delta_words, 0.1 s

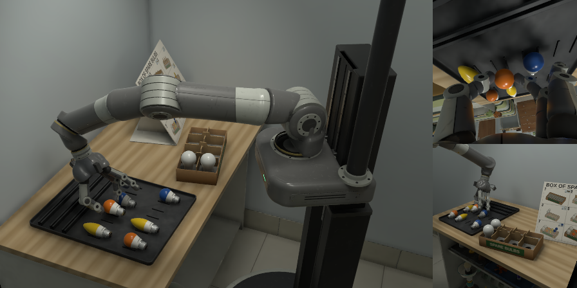R -322 1097 1280, 37 91 -18, 65 -12 75, 38, tips 0 -32 176, 30 102 174, 0 29 178, -30 100 174. Base. Camera 1160, 1 56 83, 100 -3 0

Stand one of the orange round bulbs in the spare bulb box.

R right 17 up 27 away 20 tipaway 1 ccw 5 tipleft 6 close 15t500508498i500506496m500488497r500496502 B500500500
